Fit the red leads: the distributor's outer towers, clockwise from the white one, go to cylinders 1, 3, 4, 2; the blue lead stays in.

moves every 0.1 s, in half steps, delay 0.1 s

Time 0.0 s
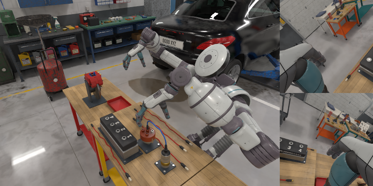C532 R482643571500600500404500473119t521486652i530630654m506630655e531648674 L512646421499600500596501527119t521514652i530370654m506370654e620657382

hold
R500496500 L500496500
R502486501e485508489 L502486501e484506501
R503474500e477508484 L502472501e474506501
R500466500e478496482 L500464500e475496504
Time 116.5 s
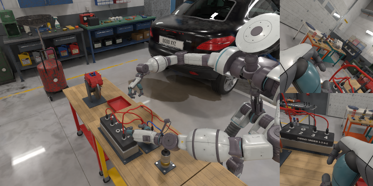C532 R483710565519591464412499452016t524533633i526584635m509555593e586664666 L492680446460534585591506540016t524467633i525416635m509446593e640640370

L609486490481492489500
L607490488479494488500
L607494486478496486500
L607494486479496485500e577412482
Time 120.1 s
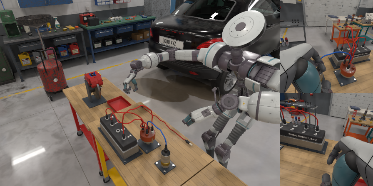C532 R470710587522591466416500446016t524533633i526584635m509555593e566665695 L564679459469582548584500554016t524467633i525416635m509446593e705619394

B494461511
B494460510
B494460511
B494460511
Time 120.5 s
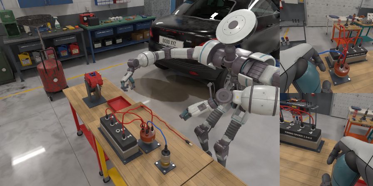C532 R464710595523591466417500444016t524533633i526584635m509555593e558665704 L562679470467582548583500556016t524467633i525416635m509446593e705619407

B494460511
B493460510
B493460510
B494461510
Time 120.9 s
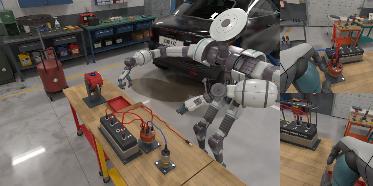C532 R458710604524591467419500441016t524533633i526584635m509555593e548665717 L559679483466582547581500559016t524467633i525416635m509446593e704619424

B495462510
B495464510
B494465509
B494467509
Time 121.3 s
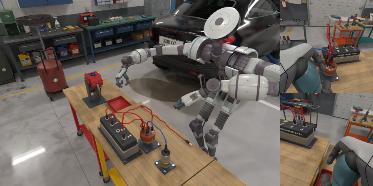C532 R450710614525591468421500438016t524533633i526584635m509555593e536665731 L555679496465582545579500562016t524467633i525416635m509446593e702619444

B495468508
B496470508
B496473507
B496475507
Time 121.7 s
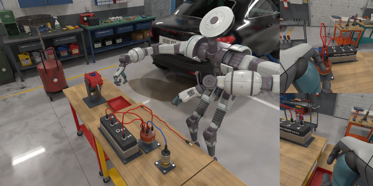C532 R445710620525591468423500437016t524533633i526584635m509555593e529665738 L553679505463582544577500563016t524467633i525416635m509446593e701619454

B496478506
B497480505
B497483504
B498486504
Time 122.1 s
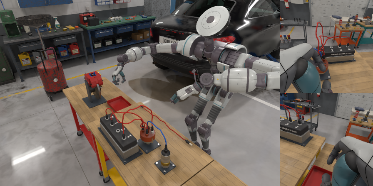C532 R441710626526591469424500435016t524533633i526584635m509555593e522665746 L551679512463582544576500565016t524467633i525416635m509446593e699619466

B498489503
B499491502
B499494502
hold
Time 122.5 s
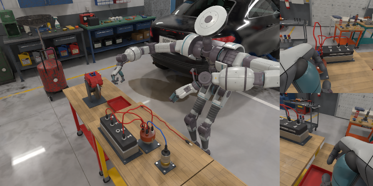C532 R439710627526591469424500435016t524533633i526584635m509555593e519665748 L550679515462582544576500565016t524467633i525416635m509446593e699619470

hold
hold
hold
hold
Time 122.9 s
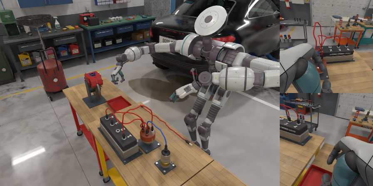C532 R439710627526591469424500435016t524533633i526584635m509555593e519665748 L550679514462582544576500565016t524467633i525416635m509446593e699619470

hold
R520508490503500502500 L509518491495500496500e503518500
R540516475508502506500 L521540478490502490500e511528498
R563524461510502510500 L531560463485502487500e512522501
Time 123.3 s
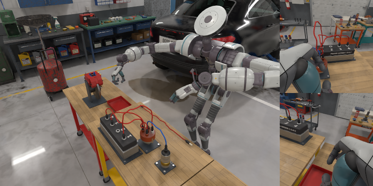C532 R443712625525593471424500435016t524533633i526584635m509555593e519664749 L552684513465585541576500565016t524467633i525416635m509446593e700622470

R573526454513502512500 L536568457482502484500
R581536453516502512500 L539578456478504482500
R580532451513504512500e497510493 L538578458477504481500e508530499
R580538451513504512500e495532479 L539584456478502482500
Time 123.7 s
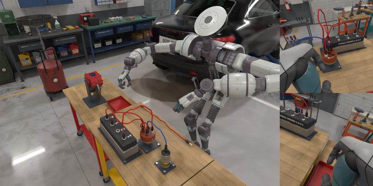C532 R459719616515597481423500437016t524533633i526584635m509555593e519666748 L561700503477593528577500563016t524467633i525416635m509446593e702627470

R578538450515502511500 L537584455478502482500
R578544453515502511500 L538588458478504482500e500526497
R574544455515502511500 L534586460479504485500e501538498
R572548455515502511500 L534588460479502485500e495532496
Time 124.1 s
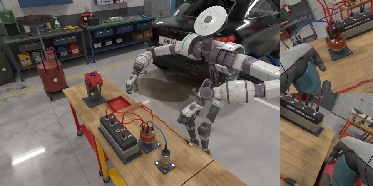C532 R476728606507599491421500438016t524533633i526584635m509555593e518678741 L569719493490599514579500562016t524467633i525416635m509446593e703633469

R565548458513502509500 L531586463481502486500e486516495
R557562465513502507500 L528590471485502487500
R542558473508500506500 L519580477487502491500
R529556484505500504500 L515572486492500494500
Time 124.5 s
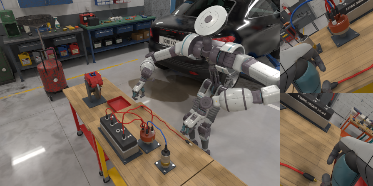C532 R487739599501600499421500439016t524533633i526584635m509555593e518691731 L575737485499600502580500561016t524467633i525416635m509446593e699637468

R516546492503500502500 L509554494495500496500e492528497
R507528497 L504530498e496522499
Le500510500
hold
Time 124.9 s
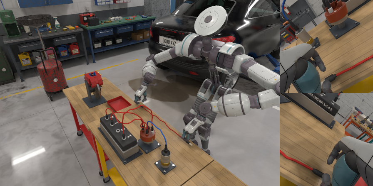C532 R490746598500600500420500439016t524533633i526584635m509555593e519695730 L576745484500600500580500560016t524467633i525416635m509446593e698642468

hold
R504516495500498500500 L494516498
R507534490 L488534496500502500500
R506546492500498500500 L488546496
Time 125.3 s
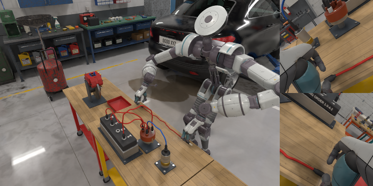C532 R490748597500600500421500439016t524533633i526584635m509555593e519695729 L575747484500600500580500560016t524467633i525416635m509446593e697642468

R502546497500498500500 L492544497
R502538501 L498536499
R502526501 L502526501
R500512500 L502514501
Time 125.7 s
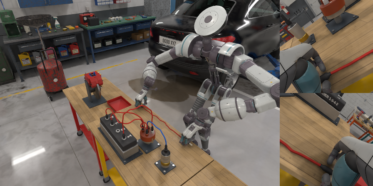C532 R490757596500600500422500438016t524533633i526584634m509555593e521700729 L574755484500600500580500560016t524467633i526416634m509446593e692646467

Li500500501
hold
Rt500504499i500496500m500499499 Lt500499500
Rt501513495i502488496m500499496 Lt500495500i500504501
Rt502522491i503480491
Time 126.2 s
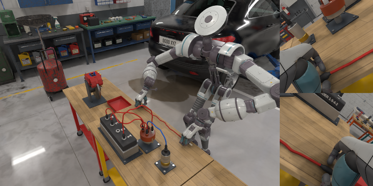C532 R490757596500600500421500438013t524535633i526581634m509554592e522700729 L574756484500600500580500560015t524467633i526417634m509446593e692646467

Rt503524489i504479489m500500496
Rt502518493i503484493m500500496 Li500503501
Rt502517493i503483493m500500496 Li500503501
Rt502518492i503480491m500500496 Lt500499500i500503501
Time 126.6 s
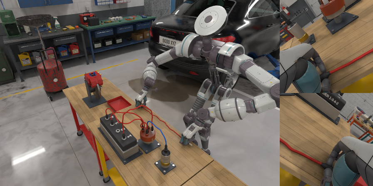C532 R491758596500600500421500438000t525546629i528574631m509554587e522700729 L574756484500600500580500560009t524462633i526421634m509446593e692646467

Rt503520490i503478488m500500496 Lt500498500i500503501
Rt504521489i502477487m500500496 Lt500497500i500503501
Lt500501500i500498501
Rm500501497 Lt501492496i501507497m500500498
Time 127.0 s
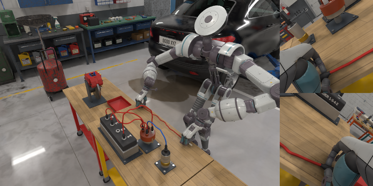C532 R491757596500600500422500438000t524547631i528573633m509554581e522700729 L574756484500600500580500560005t524461633i527424634m509446593e692646467

Lt502482491i503516492m500501496
Lt503475487i504523488
Li504521488m500500496
Lt504476488i504522488m500500496
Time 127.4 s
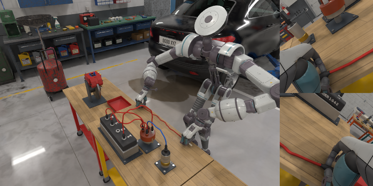C532 R491757596500600500422500438000t523546631i528573633m509555579e522700729 L574756484500600500580500560001t524458631i528426633m509447589e692647467

Lm500500496
Lm500500496
Lm500500496
R500502500 L501502498500500500500
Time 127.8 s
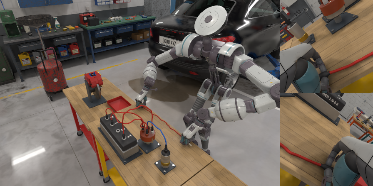C532 R491757596500600500422500438000t523546631i528573634m509555579e522700729 L574756484500600500580500560001t523458631i528426633m509446584e692647467

R500480497e491488499 L500482500m500499497e506486499
R501454491497502498500e485482497 L498456499503498502500e516476502
R503426475490506493500 L494430495508496506500
R508418461484510488500 L495424494511494508500m500499498
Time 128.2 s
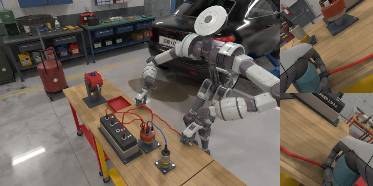C532 R491752595500600499421499438000t523546631i528573634m509555579e520698728 L573751484499600501580501560001t523457631i527426634m509445580e694644467

R509416443478512486500 L491426489516492512500
R512428432475514484500 L489438487521490515500
R511438427471516482500 L486448485522490518500
R509446425470516483500e497532453 L489456485520488520500
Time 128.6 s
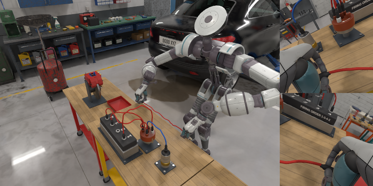C532 R494734581511597481415499447000t523546631i528573634m509555579e517702719 L571735482488598513576500565002t523457631i527426634m509444578e705640470

R512456425470514483500 L489462485520488520500
R512460425469514485500 L491466486520488520500
R511464424466514485500t506521489i504477485m500501500 L490468483519488521500e527494510
R512466422465514487500 L490470483519488521500
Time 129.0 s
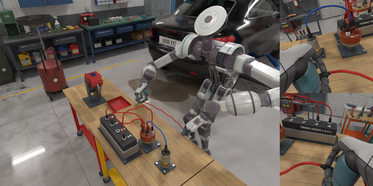C532 R496723564519589458410499457000t523547631i528573634m509555579e519711708 L568726479473593526570500572002t523457631i527426634m509444578e712640472

R515470422467514488500 L490470483519488521500
R513472423467514488500 L492474484519488521500
R513474421467514488500e536556440 L492474484518488523500
R511476419464514489500e541556436 L493472483518488523500
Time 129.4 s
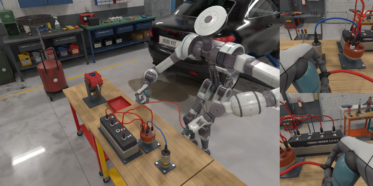C532 R499716547522574436406499466000t523546631i527573634m509556579e525723695 L565720476457583535563500577002t523457631i527426634m509444578e716640474

R511478419464512489500 L493472483516488522500
R513482421464512491500 L495474484516488522500
R513480418464512491500 L494470481515486523500t506477488i504523486
R514484416464512491500 L494472481514486525500
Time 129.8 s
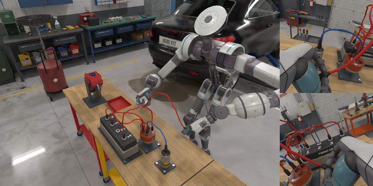C532 R501710529521553418403499475000t524546631i527573634m509556579e536735680 L563713473441570540556500583002t523457631i527426634m509444578e720642476

R513486413463510493500 L493472483514488525500
R513492413463510493500e582550414 L493472483514488522500
R512496412463510493500e585542413 L491470481514488522500
R512502412463512493500e577532417 L490470483512488521500
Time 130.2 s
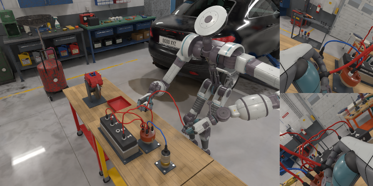C532 R503706512518531407402500481000t524546631i527573634m509556579e547743666 L561707469428556541549500587002t523458631i528426634m509444578e722643477

R512516412465510494500e584528415 L488472486508490516500
R511530417468508497500e599526411 L484474488505492511500
R508540434477508498500e591520425 L480480493502496504500
R506542457487506498500e568512450 L484490498500498497500
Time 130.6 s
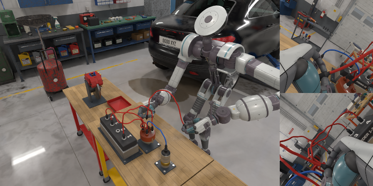C532 R505708491513504401401500487000t524546631i527573634m509556579e568749645 L558700466419544538543500590002t523458631i528426634m509444578e722645477

R501530481 L490496503
R499510494497502500500
Rt507521489 L499500502t507477488
L500500500
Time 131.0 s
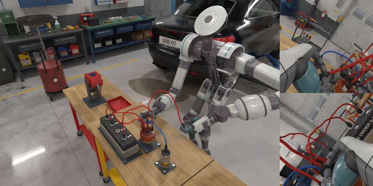C532 R505713488511500401401500489000t524546631i527573634m509556579e573750642 L556699466419546538542500591002t524458632i528426634m509444578e721645477

hold
hold
hold
hold
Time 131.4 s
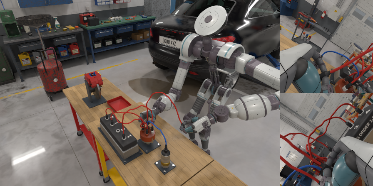C532 R505713487510500401401500490000t526546631i527573634m509556579e573750642 L556699466419546538542500591002t526458632i528426634m509444578e721645476

hold
hold
hold
hold
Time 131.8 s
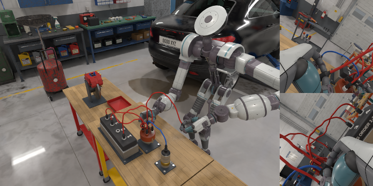C532 R505713487510500401401500490000t526546631i527573634m509556579e573750642 L556699466419546538542500591002t526458632i528426634m509444578e721645476

hold
hold
Rt504521489i505477484
R502502501
